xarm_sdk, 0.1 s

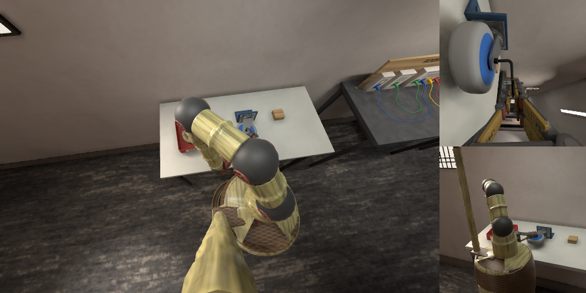R 392 -19 948, 65 -76 1, 6 7 100, 6. Camera 31 193 1731, 36 -1 -93, -3 -100 0
arm.set_servo_cartesian([392.4, -18.6, 948.2, 89.4, 5.3, 40.3])
arm.set_gripper_position(37)

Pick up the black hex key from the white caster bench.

arm.set_servo_cartesian([390.4, -20.5, 941.8, 90.0, 0.1, 40.4])
arm.set_gripper_position(0)
